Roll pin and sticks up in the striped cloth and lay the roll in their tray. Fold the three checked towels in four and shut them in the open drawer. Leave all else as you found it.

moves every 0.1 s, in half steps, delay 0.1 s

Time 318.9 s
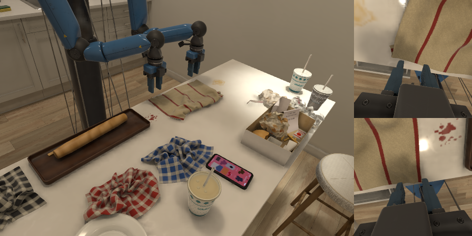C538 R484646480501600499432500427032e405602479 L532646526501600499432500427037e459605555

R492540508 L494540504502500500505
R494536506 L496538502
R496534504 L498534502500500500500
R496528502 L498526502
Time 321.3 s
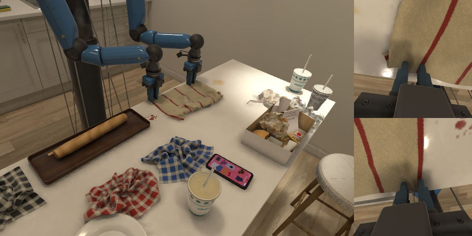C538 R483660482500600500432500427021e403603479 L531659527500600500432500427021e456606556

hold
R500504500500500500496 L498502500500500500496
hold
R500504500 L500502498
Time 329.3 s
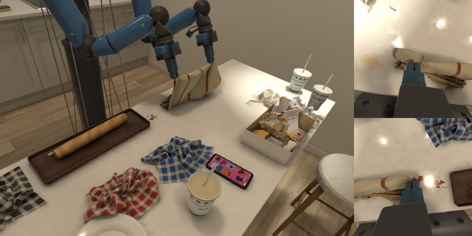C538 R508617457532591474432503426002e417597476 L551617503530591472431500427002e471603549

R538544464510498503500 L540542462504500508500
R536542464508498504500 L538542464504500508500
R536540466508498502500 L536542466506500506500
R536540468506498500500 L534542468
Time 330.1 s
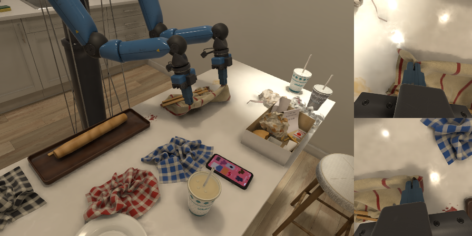C538 R525636442532593485435510425002e428591468 L567637487524594477431500427002e485598539

R534542468504498496500 L532540468
R531538472504498496500 L530538470
R529536474504498494500 L529536474
R527532477502498494500 L527534477498500498500
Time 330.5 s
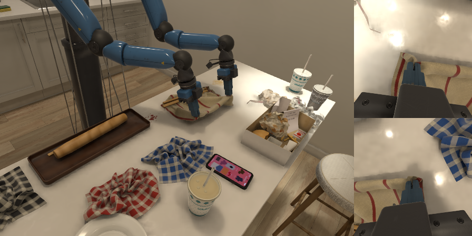C538 R532645435535593488436515424002e434586463 L574646480524594477431500427002e491594535

R525530477502498494500 L525530477496500496500
R523528479502498494500 L523528479
R519526481500498494500 L519526481498500496500
R513520485500498494500 L515520485
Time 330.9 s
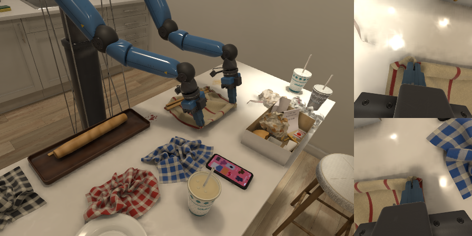C538 R537651431539592490438518424002e439582460 L579652476526593475431500427002e495591532

R509514489 L510514491
hold
L500500500
hold
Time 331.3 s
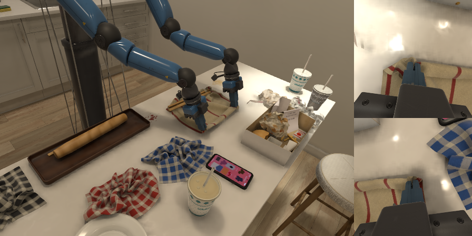C538 R538654429541591490439519423002e441578458 L581654474527593475431500427002e497589530

hold
L498500500
hold
hold
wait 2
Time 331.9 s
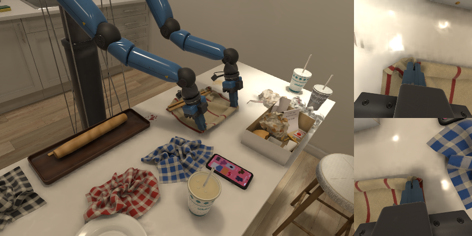C538 R538654429541591490439519423002e441578458 L581654474527593475431500427002e497589530

hold
R502496498500500498518 L504496498498498500518
R506494494500500498538 L508492496498500500538
R505488490 L510484495500500500500
R505480490 L510478495
R502472494502500502500 L506472498502500502500
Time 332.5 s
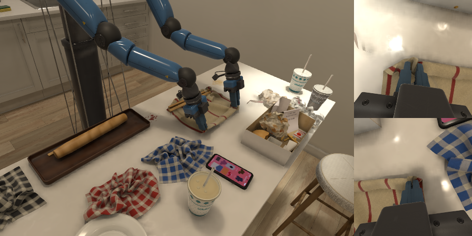C538 R539652427541591490439519423014e442578458 L583652473527593474432500427027e499588529

R494464500502500506500 L498466504
R481452515503502510500 L481452519506500506500
R464444532503504514500 L464444532511500509500
R454452543503502516500 L452450539511500511500
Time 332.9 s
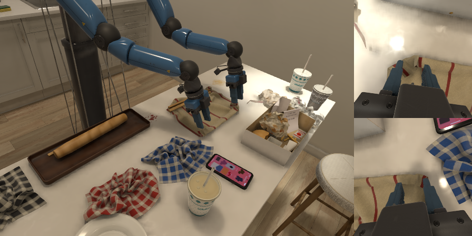C538 R537643429536593491437517424040e439581460 L581643476524595478432500427040e497589531

R450466547505502518500 L446466541509500512500
R452484547505502516500 L446484541509500512500
R454498547505500514500 L448498541511500509500
R455504549505500516500 L446502539511500509500
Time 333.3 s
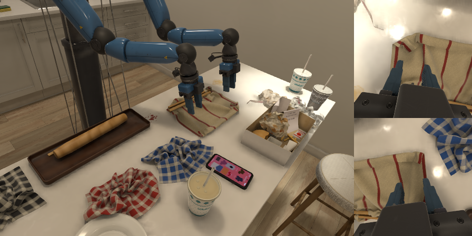C538 R526637439525597494434512426040e434586464 L569637485517597484432500427040e491594535

R453502551503502516500 L442502539509500510500
R451500553503502514500 L440500541509500510500
R449500555505500514500 L438500543509500510500
R449500557505500514500 L436500544509500510500
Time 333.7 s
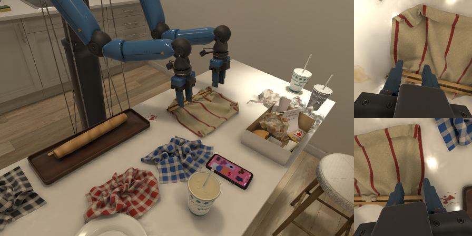C538 R516637450515599496433507426040e429591469 L557637493510599491432500427040e483599540

R447502559503500514500 L432502544509500510500
R445502561503500514500 L430502544509500510500
R447500559505502514500 L432500544509500510500
R457500550505502510500 L442500537506500508500
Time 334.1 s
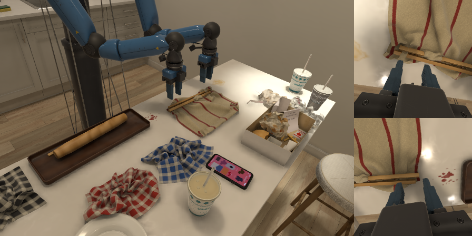C538 R506637461506600498432503426040e424594473 L544637502504600496432500427040e475602544

R468500538502500508500 L457500526504500506500
R483500519 L479500513
L494502502502500502500
R500500500
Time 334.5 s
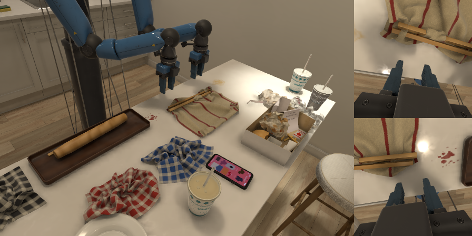C538 R498637470500600500432500427040e420596476 L534637508501600499432500427040e469604548

hold
R500500500 L500498500
hold
hold
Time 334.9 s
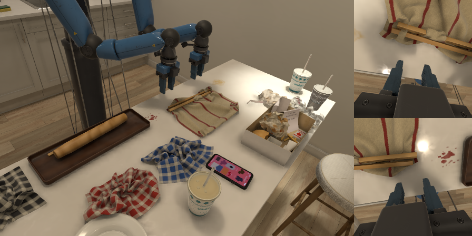C538 R498638470500600500432500427040e420596475 L534637508500600500432500427040e469604548

L498498502
hold
L500498500
hold
